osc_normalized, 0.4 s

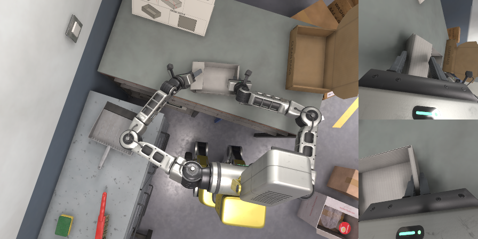R 542 18 30, 59 1 -81, 2 -100 0, 9. L 537 244 75, 61 -56 -56, 1 -70 72, 58. Base. Camera 197 297 1256, 7 0 -100, 11 -99 1

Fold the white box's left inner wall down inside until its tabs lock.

[0.000, 0.000, 0.000, 0.000, 0.000, 0.000, 0.86, 0.006, -0.130, 0.006, 0.398, 0.019, 0.000, -0.05, 0.000, 0.000, 0.000]
